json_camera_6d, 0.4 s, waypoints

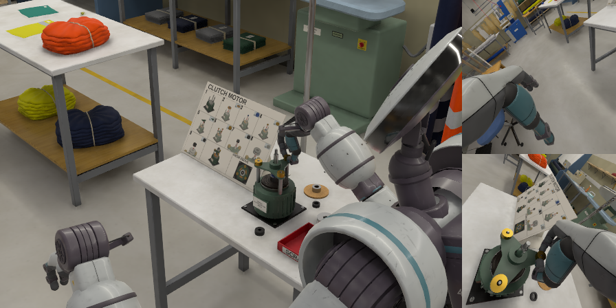R 192 20 1968, 2 87 49, -31 -46 83, 7, tips 24 39 132, 26 78 135, 9 54 89. L -346 318 1311, 1 87 49, 69 36 -63, 119, tips 21 13 152, 30 -130 154, 6 -130 154. Base. Camera 1924, 0 -87 -49
{"right": {"position": [0.192, 0.020, 1.968], "rotation": [-0.949, 0.167, -0.266, -0.314, -0.460, 0.830], "gripper": 0.007, "thumb": [0.024, 0.039, 0.132], "index": [0.026, 0.078, 0.135], "middle": [0.009, 0.054, 0.089]}, "left": {"position": [-0.346, 0.318, 1.311], "rotation": [0.728, -0.343, 0.594, 0.686, 0.357, -0.634], "gripper": 0.119, "thumb": [0.021, 0.013, 0.152], "index": [0.030, -0.130, 0.154], "middle": [0.006, -0.130, 0.154]}, "base": [0.000, 0.000, 0.000]}

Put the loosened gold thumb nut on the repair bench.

{"right": {"position": [0.190, 0.019, 1.970], "rotation": [-0.461, 0.443, -0.769, -0.887, -0.215, 0.408], "gripper": 0.000, "thumb": [0.025, 0.048, 0.129], "index": [0.028, 0.066, 0.130], "middle": [0.009, 0.054, 0.082]}, "left": {"position": [-0.345, 0.317, 1.311], "rotation": [0.728, -0.342, 0.595, 0.686, 0.357, -0.634], "gripper": 0.119, "thumb": [0.021, 0.013, 0.152], "index": [0.030, -0.130, 0.154], "middle": [0.006, -0.130, 0.154]}, "base": [0.000, 0.000, 0.000]}
